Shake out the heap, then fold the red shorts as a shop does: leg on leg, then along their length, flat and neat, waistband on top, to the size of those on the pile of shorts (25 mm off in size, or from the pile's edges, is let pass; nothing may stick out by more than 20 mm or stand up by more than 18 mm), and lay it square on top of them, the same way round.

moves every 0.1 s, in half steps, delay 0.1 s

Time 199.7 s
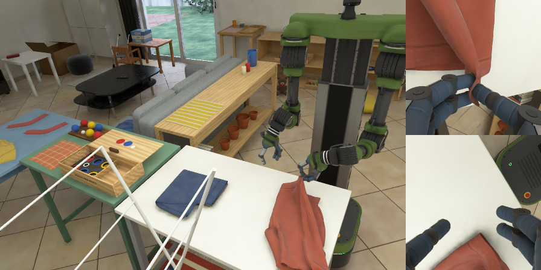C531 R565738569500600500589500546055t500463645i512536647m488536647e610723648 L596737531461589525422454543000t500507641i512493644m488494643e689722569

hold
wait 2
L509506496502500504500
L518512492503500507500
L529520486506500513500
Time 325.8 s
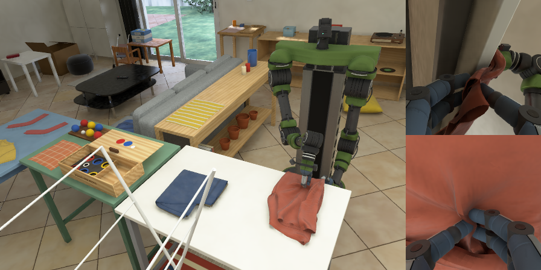C531 R603760541500600500551500586000t500492643i512503646m488504646e606746632 L626777559436441451547419536005t500511644i512489646m488489646e694773638

R493498490
R492498488 Li500499500
R492498488 Lm500500501
R492498488 Li500500501
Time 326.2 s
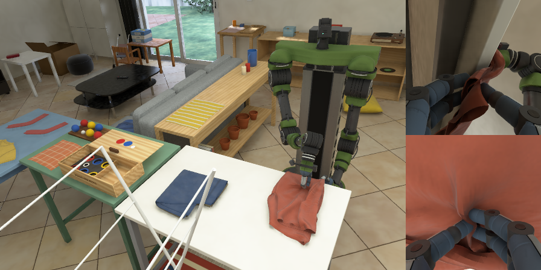C531 R602760539501600500551500586000t500492643i512503646m488504646e606745631 L626777559436441451547419536008t500513645i512488646m488488646e694773638

R495498489501500502500
R495498489
R496498491
hold
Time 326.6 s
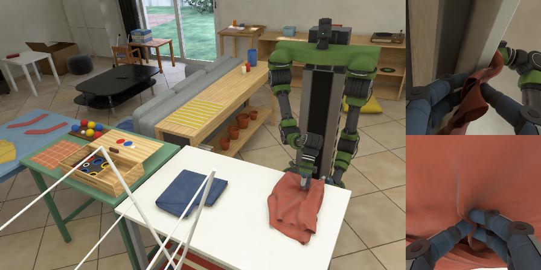C531 R601760538500600501551499586000t500492643i512503646m488504646e606744630 L626777559436441451547419536008t500513645i512488647m488487647e694773638

R497498499
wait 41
Lt500501501i500499500
Lt500503501i500497500m500497500
Lt500507501i500493500m500493500
Lt500509500i500491500m500491500
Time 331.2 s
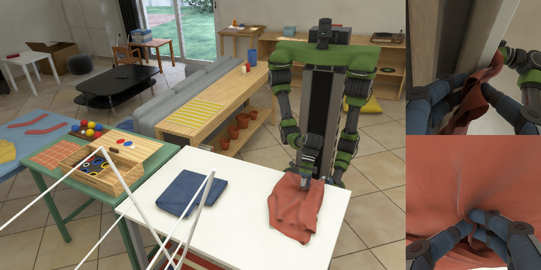C531 R601760537500600501551500586000t500492643i512503646m488504646e605743629 L626777559436441451547419536010t500514646i512487647m488487647e694773638

hold
hold
hold
hold
